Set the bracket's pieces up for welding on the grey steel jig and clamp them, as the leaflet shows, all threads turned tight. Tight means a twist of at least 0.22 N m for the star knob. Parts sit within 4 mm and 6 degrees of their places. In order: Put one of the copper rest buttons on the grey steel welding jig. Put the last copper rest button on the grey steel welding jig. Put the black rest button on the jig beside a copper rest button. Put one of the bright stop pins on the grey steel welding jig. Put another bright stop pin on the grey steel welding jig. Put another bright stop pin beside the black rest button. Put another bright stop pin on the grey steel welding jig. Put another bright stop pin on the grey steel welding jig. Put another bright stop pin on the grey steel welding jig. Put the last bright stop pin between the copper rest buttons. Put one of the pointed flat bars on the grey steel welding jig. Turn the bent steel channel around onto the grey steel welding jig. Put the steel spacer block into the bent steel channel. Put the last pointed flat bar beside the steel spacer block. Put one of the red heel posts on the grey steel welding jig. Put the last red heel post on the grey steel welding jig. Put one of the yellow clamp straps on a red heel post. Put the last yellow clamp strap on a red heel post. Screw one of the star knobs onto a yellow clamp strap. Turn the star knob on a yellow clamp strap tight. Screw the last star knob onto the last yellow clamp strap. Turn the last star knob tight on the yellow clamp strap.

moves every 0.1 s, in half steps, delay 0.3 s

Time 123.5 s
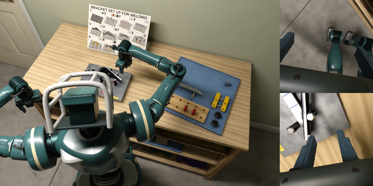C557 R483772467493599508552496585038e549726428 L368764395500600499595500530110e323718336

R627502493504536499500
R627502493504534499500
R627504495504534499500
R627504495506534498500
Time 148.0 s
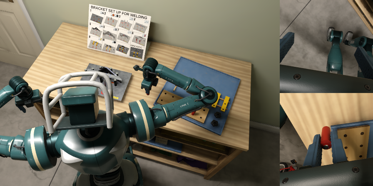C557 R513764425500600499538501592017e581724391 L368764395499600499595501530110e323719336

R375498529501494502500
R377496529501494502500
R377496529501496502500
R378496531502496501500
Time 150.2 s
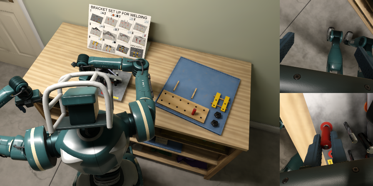C557 R430782445500600499528501596017e504731439 L368764395500600499595501530110e323718336

R500516500
R500510500
hold
hold
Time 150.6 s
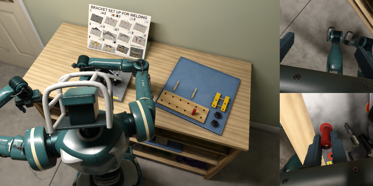C557 R430785445501600499527501596017e504732439 L368764395500600499595501530110e323718336

R500502500500500500510
hold
hold
hold
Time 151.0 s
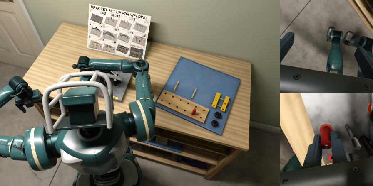C557 R430786445501600499527501596017e504732439 L368764395500600499595501530110e323718336

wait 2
R502480499
R504458501
R520442496
R540436488500502500503
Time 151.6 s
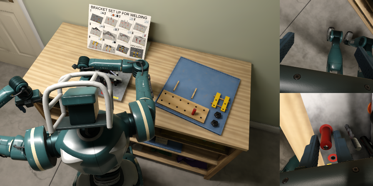C557 R430786445501600499527501596027e504733439 L368764395500600499595501530110e323718336

R574454481
R605478474500504500500e602484494
R620494470
R622500469498504499500
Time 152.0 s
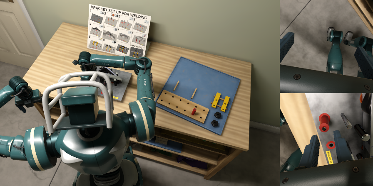C557 R435775444500600499528501596030e509727439 L368764395500600499595501530110e323718336

R622504469498506499500
R624506469499506498500
R624506467499504498500
R624506467499504498500
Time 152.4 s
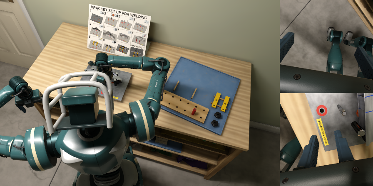C557 R459772438500600500530500595030e533726435 L368764395500600499595500530110e323718336

R624504469500504500500
R624504469498504501500
R624506469498506499500
R624506469
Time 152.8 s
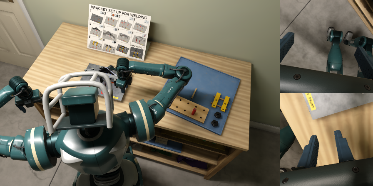C557 R486773431500600500534500594030e559726421 L368764395500600499595500530110e323718336

R624504469499504498500
R624502469499506498500
R624504469e527488349
R624504469500504500500e510494352
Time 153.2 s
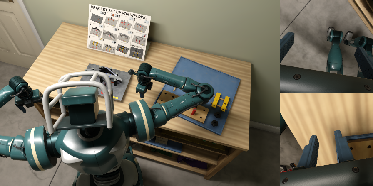C557 R513773424500600499537501593030e581725393 L368764395500600499595500530110e323718336

R622504469500506500500e496498368
R622504467e485498390
R622504469499504498500e481496404
R624504469499506498500e479496419
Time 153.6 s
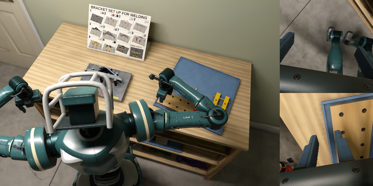C557 R539774417499600500541501591030e587722359 L368764395500600499595500530110e323718336

R618506468e480502439
R605514474499504498500e485502456
R568534483e491502477
R533552493e498506492
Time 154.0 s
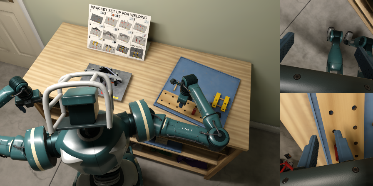C557 R566775410499600499544501590030e583721337 L368764395500600499595501530110e323718336

R510550499
R502538501
R500522500
hold
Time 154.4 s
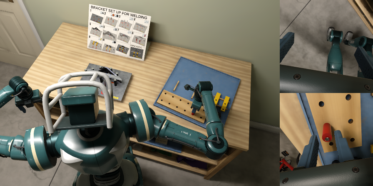C557 R582782405500600499546501589030e581723331 L368764395500600499595501530110e323718336

hold
hold
R501500502500500500470
hold
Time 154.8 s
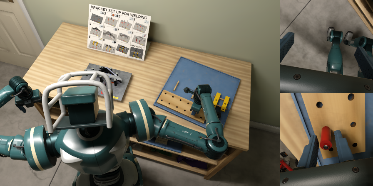C557 R582787405500600499546501589030e581723331 L368764395500600499595501530110e323718336

R500500500
hold
hold
hold
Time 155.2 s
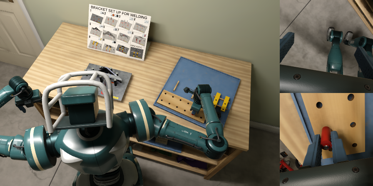C557 R582787405500600499546501589018e581723331 L368764395500600499595501530110e323718336

R500480500
R498456501
R494430502e499494498 Le499500498
R487416504e501498502
R454422513500498500500
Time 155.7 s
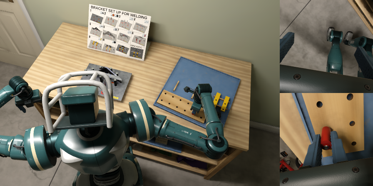C557 R582784405500600499546501589017e581722331 L368764395500600499595501530110e323718336

R419438521500496500500
R392464529498496501500
R378486531499494502500
R372496533501494502500e521504590
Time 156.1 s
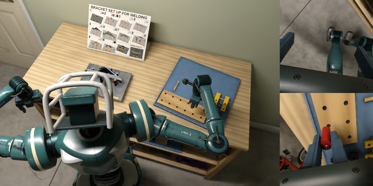C557 R575768407500600500545500589017e581721332 L368764395500600499595501530110e323718336

R372498533501494502500e519512609
R370496533501494502500
R370496533501496502500
R372496533501496502500
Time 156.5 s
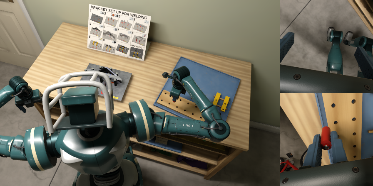C557 R549764414501600499541500591017e586720347 L368764395500600499595501530110e323718336

R372496533501494502500
R370496533501494502500
R372496533500494500500
R372496533500494500500e399514641
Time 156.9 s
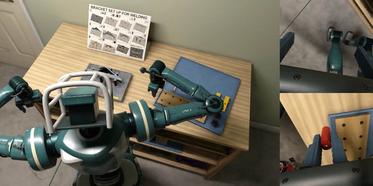C557 R521763421500600500538500593017e585722379 L368764395499600499595501530110e323718336

R371496531e390504619
R371494531501496502500e387494599
R371496531501494502500e384482581
R372496533501494502500e381482565 Le499498498
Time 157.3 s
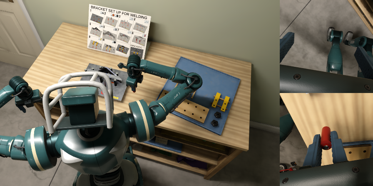C557 R493763429501600499534500594017e567727413 L368764395499600499595501530110e323718336

R376500531501494502500e387476549
R388524530501494502500e397480534
R406548527502496501500
R444568516
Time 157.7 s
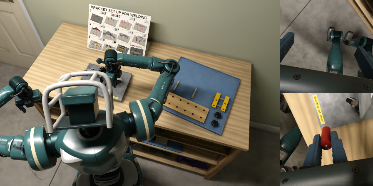C557 R465762435501600499530501595017e541724432 L368764395499600499595501530110e323717336

R479578508501498502500
R497566505
R501544502
R500522500
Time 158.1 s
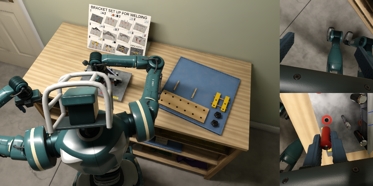C557 R448773440501600499528500596017e523724438 L368764395500600499595501530110e323718336

hold
hold
hold
R502502501
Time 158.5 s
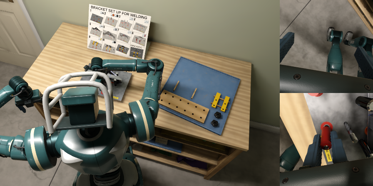C557 R448782440500600499528501596017e523730438 L368764395500600499595501530110e323718336

R502506501
R501510502499500498500
R500514500
R500516500
R502518499502500499500
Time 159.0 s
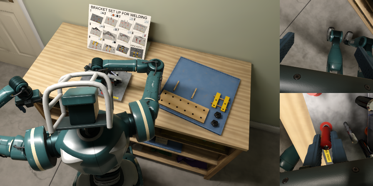C557 R449783440500600499528501596017e524730438 L368764395500600499595501530110e323718336

hold
hold
hold
R501502502500500500510
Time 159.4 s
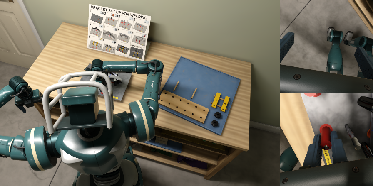C557 R449786440501600500527500596017e523731438 L368764395500600499595501530110e323718336

hold
hold
hold
hold
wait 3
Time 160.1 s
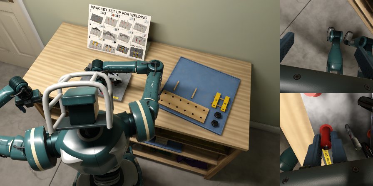C557 R449786440501600500527500596021e523732438 L368764395500600499595501530110e323718336

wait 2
R500480500
R504456499500502500500
R523438500500506500500
R548434499500514500510
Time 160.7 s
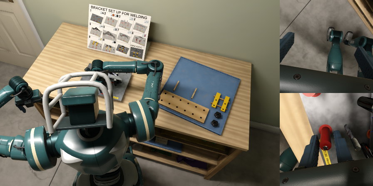C557 R449786440501600500527500596027e523732438 L368764395500600499595501530110e323718336

R584454495500524500500
R614480492500532500500
R629496492500538500500
R630502490500540500500e622496432
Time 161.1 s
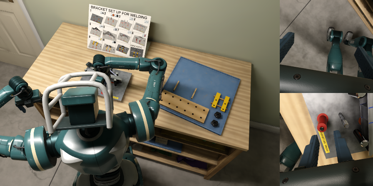C557 R454774440501600500533500594031e528726437 L368764395500600499595501530110e323718336

R632504489499540498500e618494418
R633504491499538498500
R631504492498538501500
R630506490498538501500
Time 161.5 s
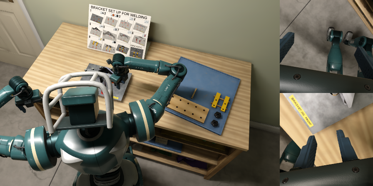C557 R480772438500600501557499582037e554725425 L368764395500600499595500530110e323718336

R632504489499538498500
R633502491499540498500
R631504492499540498500
R631504492499538498500
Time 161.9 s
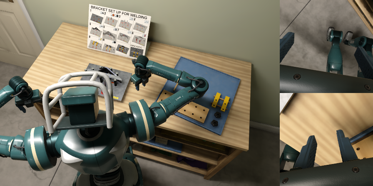C557 R509773436500600500578500562037e576725402 L368764395500600499595500530110e323718336

R631504492500538500500e520498403
R630504490500538500500e511502414
R628504490499538498500e505500430
R631502492499540498500e502500441
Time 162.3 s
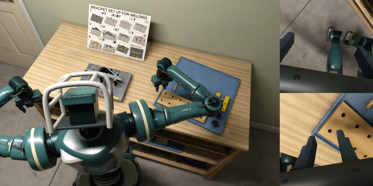C557 R538773434500600500593500536037e586723376 L368764395500600499595500530110e323718336

R631502492499538498500
R631504492499538498500
R631504492500538500500
R629502492502538499500e500502492
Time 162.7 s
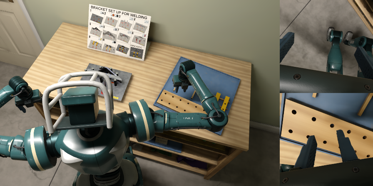C557 R566774431500600500600500507037e587723360 L368764395500600499595501530110e323718336

R629504492501538498500e501506502
R623508492499538498500e501502518
R602522494499530498500e503502524
R576534497499522498500
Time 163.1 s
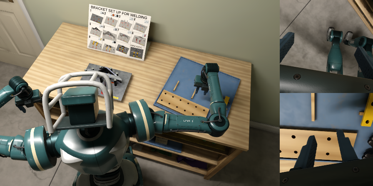C557 R595775429499600500598501478037e587723355 L368764395500600499595501530110e323718336

R544538500499514498500
R518536503
R503522503
hold
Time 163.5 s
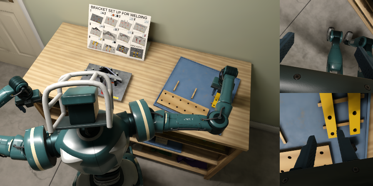C557 R617779427499600499590500456037e587723359 L368764395500600499595501530110e323717336

hold
hold
hold
R496516499
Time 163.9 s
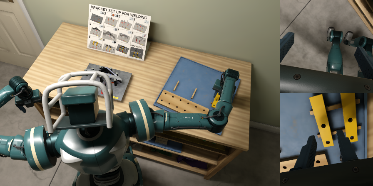C557 R620784427500600499589500454037e587723360 L368764395500600499595501530110e323717336

R493532496502500499500
R493536496
R495534497
R498530501
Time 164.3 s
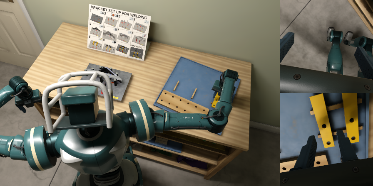C557 R619786427500600499589500454037e587723360 L368764395500600499595501530110e323717336

R500526500
R500516500
hold
hold
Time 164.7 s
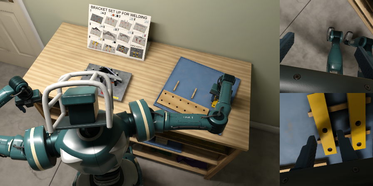C557 R618794426500600500589500454037e587724360 L368764395500600499595501530110e323717336

hold
R500500500500502500463
hold
hold
hold
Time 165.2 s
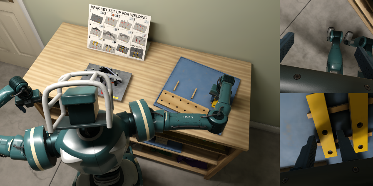C557 R618795426500600500589500454037e587724360 L368764395500600499595501530110e323717336

hold
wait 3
R500480500
R500460500e500502492
R496436501e496500487
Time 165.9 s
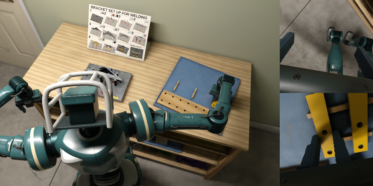C557 R618795426500600500588500453023e587724360 L368764395500600499595501530110e323717336

R484420502e499494488
R452426507500498500500e500494485
R418444513 Le501502502
R394470516500496500500
